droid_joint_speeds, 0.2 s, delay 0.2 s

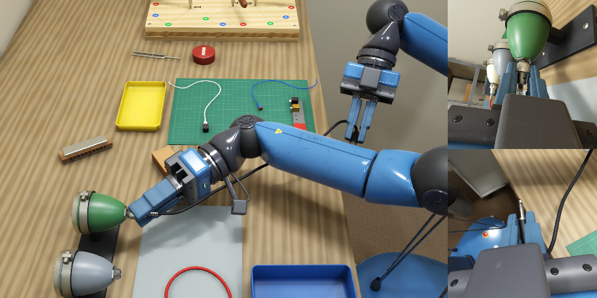R joints 17 -25 139 51 -101 -67, 327 -115 81, 30 70 -64, 92 -40 0, 11. L joints -34 32 52 -81 -69 15, 701 42 72, 80 57 -18, -2 -28 -96, 18. Torso joints 609. Base. Camera 593 554 709, -3 -71 -70, -100 4 0

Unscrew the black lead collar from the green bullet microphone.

[0.01, 0.00, 0.00, 0.01, -0.01, -0.01, 1.00, 0.31, -0.24, 1.00, 1.69, 0.09, 0.05, 0.92, 0.000, 0.000, 0.000, 0.00]
